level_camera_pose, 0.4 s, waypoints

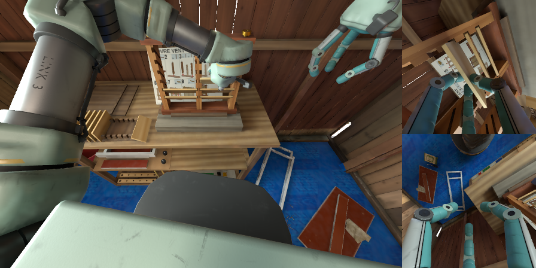R 330 177 337, 0 100 0, -44 1 90, 49, tips 0 -33 147, 28 16 147, -28 16 147. L 75 296 509, 0 66 75, 3 75 -66, 12, tips 0 10 147, 13 -9 148, -13 -10 147. Base. Camera 562, 0 80 61, 100 0 0
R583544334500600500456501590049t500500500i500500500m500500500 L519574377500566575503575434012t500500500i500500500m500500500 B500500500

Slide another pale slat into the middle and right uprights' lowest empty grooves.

R582544334501600500456501590049t500499500i500499500m500499500 L519580383500566576503575434000t500488494i498507498m503508497
